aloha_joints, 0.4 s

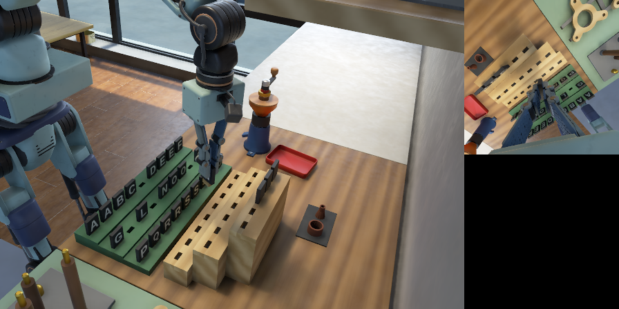R joints 6 41 -2 78 2 62 16, 605 -77 251, -2 1 -100, -42 -91 0, 8. Torso joints 428. Base. Camera 868 -622 714, -30 76 -58, 91 42 7
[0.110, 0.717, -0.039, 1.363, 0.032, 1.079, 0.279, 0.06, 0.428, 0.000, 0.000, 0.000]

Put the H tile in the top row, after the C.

[-0.010, 0.949, -0.218, 0.952, 0.191, 1.265, 1.115, 0.00, 0.428, 0.000, 0.000, 0.000]
